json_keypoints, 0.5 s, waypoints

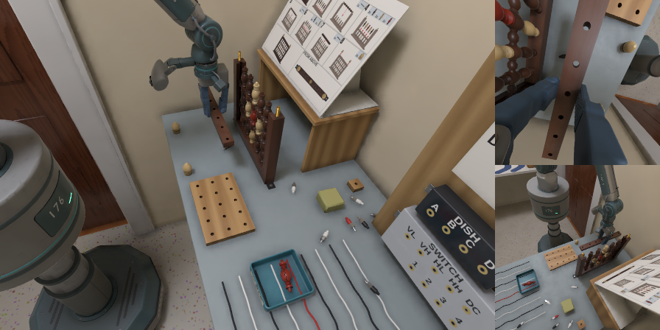R 530 310 136, -1 0 -100, -96 -28 1, 31. Camera 591 -421 690, 6 67 -74, 100 -6 4
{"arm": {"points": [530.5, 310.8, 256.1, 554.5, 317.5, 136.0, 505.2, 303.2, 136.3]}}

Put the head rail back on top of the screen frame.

{"arm": {"points": [603.4, 263.6, 430.5, 612.1, 265.4, 310.4, 592.9, 259.9, 310.6]}}
